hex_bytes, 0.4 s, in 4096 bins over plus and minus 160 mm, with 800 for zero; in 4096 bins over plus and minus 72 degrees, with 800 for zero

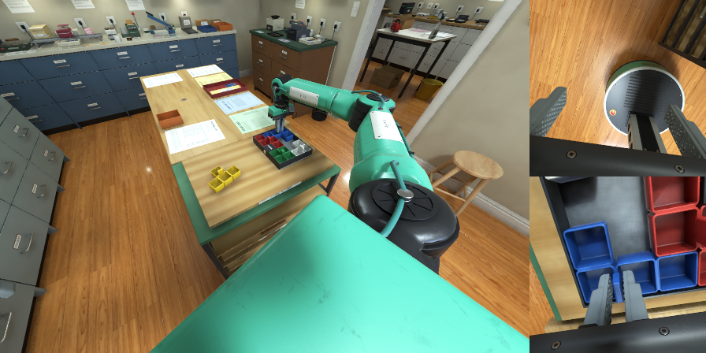R 74 502 762, 0 100 -1, -85 0 -53, 13. L -442 315 9, 0 100 0, 73 0 68, 110. Camera 568, 0 75 66, 100 0 0

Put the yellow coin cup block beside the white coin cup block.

7FA7FF7D88028067FFC37800800800800800800000
